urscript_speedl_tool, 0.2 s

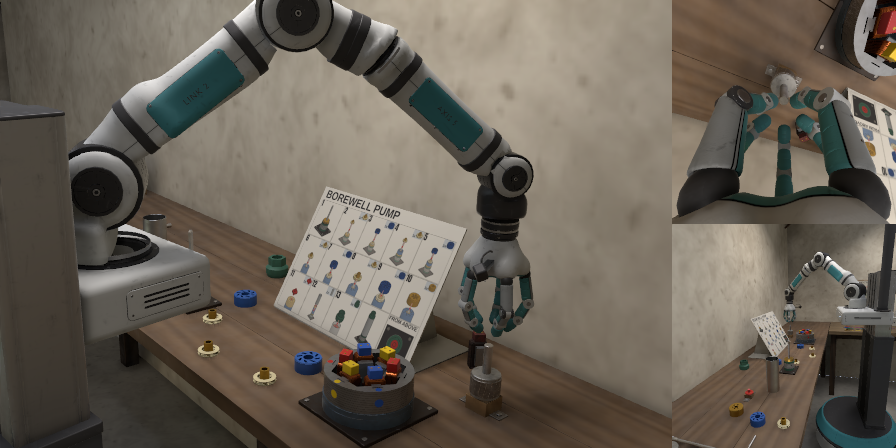R 268 476 1071, 0 100 0, -16 0 99, 34, tips 0 -25 146, 24 -7 146, 14 20 146, -14 20 146, -24 -8 146. Base. Camera 638, 1 28 96, 100 -2 0

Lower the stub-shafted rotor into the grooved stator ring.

speedl(in_tool([-0.007, -0.001, 0.053, 0.00, 0.00, 0.00]), a=5)
rq_move(201)
set_thumb([0.000, 0.005, 0.000])
set_index([0.000, 0.000, 0.000])
set_middle([0.000, 0.000, 0.000])
set_ring([0.005, 0.000, -0.002])
set_little([0.000, 0.000, 0.000])
set_base([0.000, 0.000, 0.00])
